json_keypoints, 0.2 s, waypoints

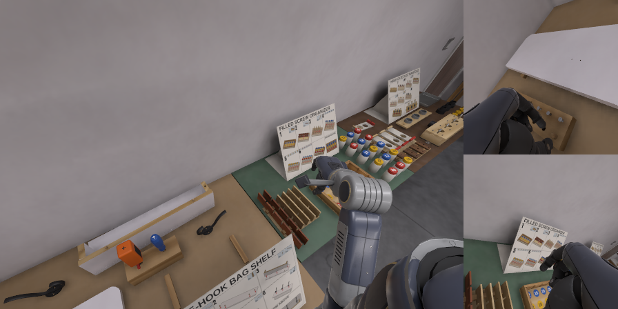R 426 -343 1218, 25 -9 -96, 91 -33 27, 42, tips 15 8 125, 15 86 126, 6 44 74, -10 40 66, -21 39 59. L 11 497 922, 1 0 -100, -17 -99 0, 7, tips 15 -31 124, 16 -63 126, 6 -43 75, -10 -40 67, -22 -39 60. Base. Camera 111 -16 1706, 69 -14 -71, -20 -98 0
{"right": {"points": [396.2, -332.5, 1334.1, 398.4, -332.9, 1210.3, 454.2, -353.3, 1226.7], "thumb": [14.9, 8.0, 124.6], "index": [15.1, 85.6, 125.8], "middle": [6.0, 43.5, 74.3], "ring": [-9.6, 40.0, 66.4], "little": [-21.3, 39.1, 59.1]}, "left": {"points": [10.8, 496.4, 1041.7, 9.1, 483.5, 921.7, 13.6, 510.0, 921.8], "thumb": [15.0, -31.1, 124.0], "index": [15.5, -62.8, 125.6], "middle": [6.4, -43.3, 74.7], "ring": [-10.2, -40.4, 66.6], "little": [-21.7, -39.2, 59.6]}, "base": [0.0, 0.0, 0.000]}

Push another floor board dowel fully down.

{"right": {"points": [396.3, -332.4, 1334.2, 398.4, -332.9, 1210.4, 454.1, -353.2, 1226.6], "thumb": [15.0, 8.6, 124.5], "index": [15.1, 85.7, 125.8], "middle": [6.0, 43.5, 73.6], "ring": [-9.8, 39.9, 65.9], "little": [-21.4, 39.1, 59.7]}, "left": {"points": [12.6, 496.1, 1026.7, 10.7, 483.1, 906.6, 15.5, 509.7, 906.7], "thumb": [15.2, -31.0, 124.0], "index": [15.5, -62.7, 125.6], "middle": [6.4, -43.4, 74.5], "ring": [-10.3, -40.6, 66.4], "little": [-20.9, -39.3, 58.9]}, "base": [-0.1, 0.0, 0.000]}
